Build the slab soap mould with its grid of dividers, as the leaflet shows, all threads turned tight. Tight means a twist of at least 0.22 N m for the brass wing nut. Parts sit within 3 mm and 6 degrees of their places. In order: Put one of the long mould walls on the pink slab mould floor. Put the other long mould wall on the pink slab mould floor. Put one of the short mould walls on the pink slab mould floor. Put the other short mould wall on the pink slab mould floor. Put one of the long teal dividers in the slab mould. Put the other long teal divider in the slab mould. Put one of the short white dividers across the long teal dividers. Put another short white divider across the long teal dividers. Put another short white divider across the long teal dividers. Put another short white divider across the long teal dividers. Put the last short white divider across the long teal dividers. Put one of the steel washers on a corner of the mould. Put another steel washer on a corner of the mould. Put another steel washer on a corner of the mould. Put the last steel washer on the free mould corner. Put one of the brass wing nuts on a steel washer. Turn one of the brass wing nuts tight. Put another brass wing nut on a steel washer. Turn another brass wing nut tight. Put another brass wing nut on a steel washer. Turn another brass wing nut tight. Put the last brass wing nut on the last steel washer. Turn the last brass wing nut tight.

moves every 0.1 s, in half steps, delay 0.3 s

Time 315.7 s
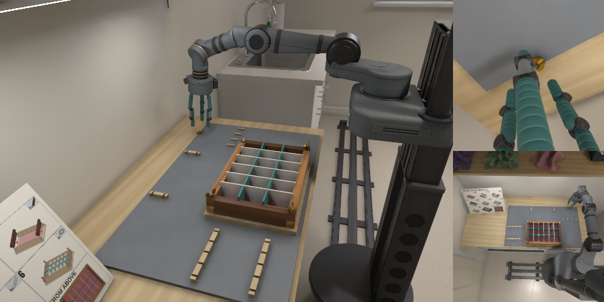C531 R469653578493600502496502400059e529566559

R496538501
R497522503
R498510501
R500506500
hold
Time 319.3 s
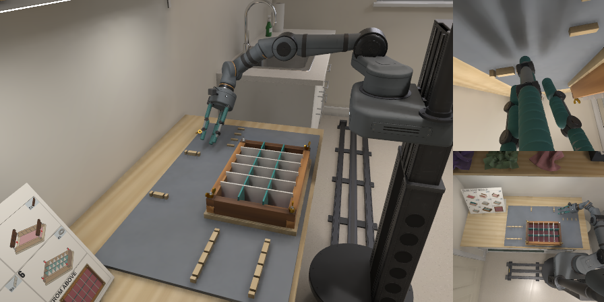C531 R481653536468566432584552512041e555579572

R513494452496468557500
R517494449496472557500
R518494453496476551500
R515498458497482540500
R509512473497490526500
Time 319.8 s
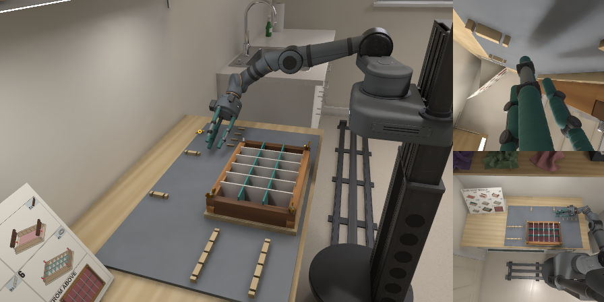C531 R485652524465546418541586530041e562592570

R506522486499496511500e512548492
R503518495499498502500
hold
R498500501500500500500
R500500500
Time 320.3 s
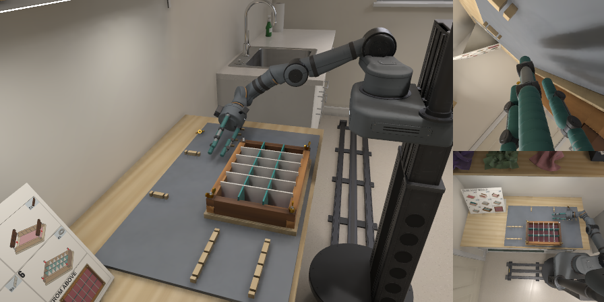C531 R488654516464535413513594532041e566603567

hold
R497500505501502498486
R488500532509504489500
R478500562521508477500
R467500588537518460500
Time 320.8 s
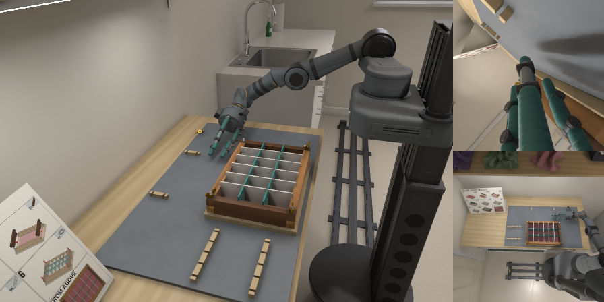C531 R488654516464534413513594532040e566602567

R463500602550526448500
R464498608557534444500
R464500608559540446500
R463498610563544451500e429422464
R461496611563546459500
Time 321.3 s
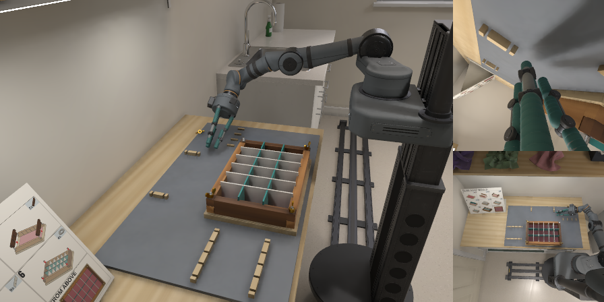C531 R480654537469568434547572552027e555580570

R464494600556540470500
R470496584543532477500
R477496567531522485500
R484498546521512492500
R493498525512506497500
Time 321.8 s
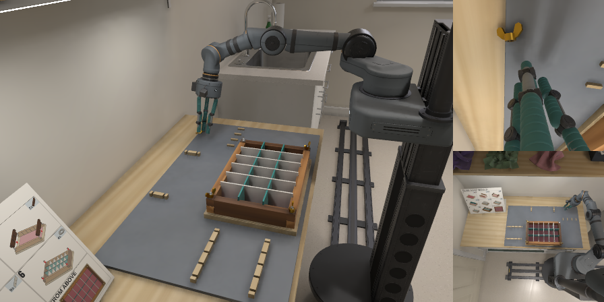C531 R471653564485598487585519549027e536567561

hold
hold
hold
R498524499502496499500
R496544499502494499500
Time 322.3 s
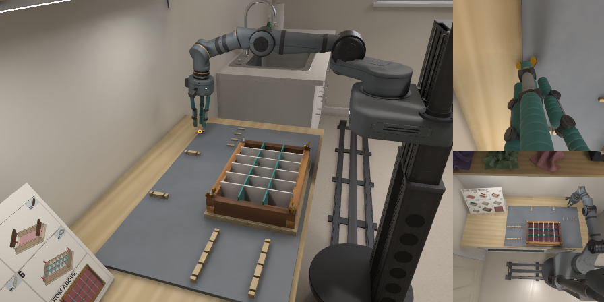C531 R468652573490600500590509543027e532568559

R496540499502496499500
R496522499
R498508501
R500506500
hold
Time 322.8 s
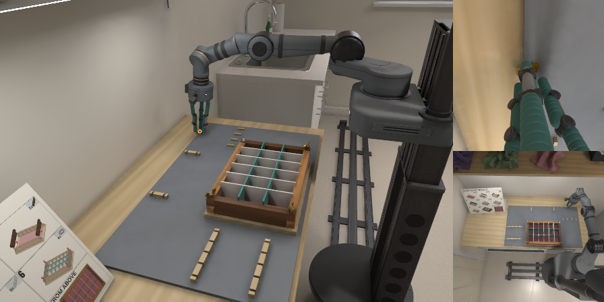C531 R467659572491600501589508546027e530573559

R500502500500498500485
R500500500
R500502500
hold
hold
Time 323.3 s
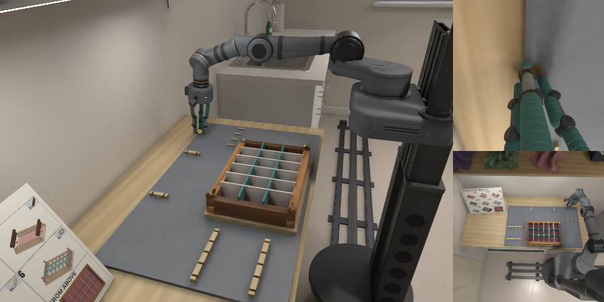C531 R467661573491600501588508546024e530573559

hold
R500502500500500500494
hold
R500500500
R500496500
